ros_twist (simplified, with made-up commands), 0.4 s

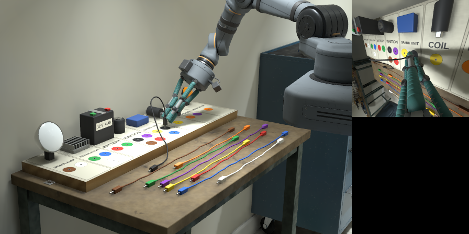R 617 -165 65, 30 61 -73, 61 -71 -35, 14. Base. Camera -179 1340 585, 44 -85 -29, -89 -46 1

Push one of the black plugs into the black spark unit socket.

twist: {linear: {x: -0.002, y: -0.001, z: -0.004}, angular: {x: 0.00, y: 0.00, z: 0.00}}
gripper: {position: 0.000}
cmd_vel: {linear: {x: 0.000, y: 0.000}, angular: {z: 0.000}}
